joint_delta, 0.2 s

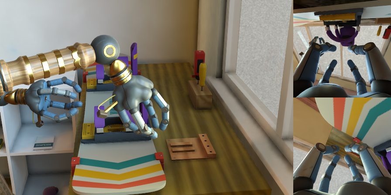R joints -67 -18 48 109 5 -70 -54, 587 -213 188, 47 2 -88, 21 97 14, 32, tips 0 -26 179, 26 0 179, 0 26 179, -26 0 179. L joints -5 -40 -12 84 -1 45 -53, 336 80 170, 97 -25 -1, 17 70 -69, 59, tips 0 39 179, 39 0 179, 0 -39 179, -40 0 178. Torso joints 615. Base. Camera 458 -1314 743, 9 92 -38, 99 -10 -1

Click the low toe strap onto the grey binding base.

Rt500500500i500499500m501500500r500500499 L500498500503500503500500t500500500i500500500m500500500r500500500 B500500500
